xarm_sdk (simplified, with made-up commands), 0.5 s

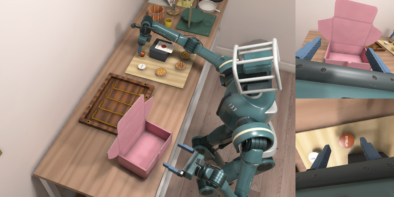R 542 -565 82, 16 -6 -98, -33 -94 0, 72. L 423 295 229, 80 -59 -7, -60 -80 -5, 110. Base. Camera 559 966 1436, -2 -63 -77, -100 3 0
right.set_servo_cartesian([542.2, -565.1, 81.5, -179.9, -10.0, -19.2])
right.set_gripper_position(556)
left.set_servo_cartesian([423.3, 295.1, 229.1, -146.0, -85.2, -70.5])
left.set_gripper_position(850)
base.move(0.0, 0.0, 0.0)

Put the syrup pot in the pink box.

right.set_servo_cartesian([539.3, -567.2, 26.4, -179.9, -10.0, -19.2])
left.set_servo_cartesian([423.4, 294.7, 229.2, -146.1, -85.2, -70.5])
base.move(0.0, 0.1, 0.0)
